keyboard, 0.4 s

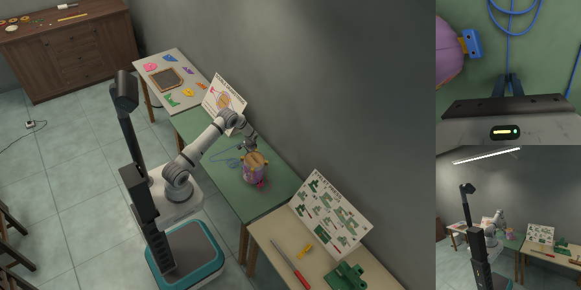R 190 1700 1366, 1 100 1, -51 0 86, 15. Base. Camera 1718, -1 76 66, 100 2 0

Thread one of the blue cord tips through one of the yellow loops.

> f5
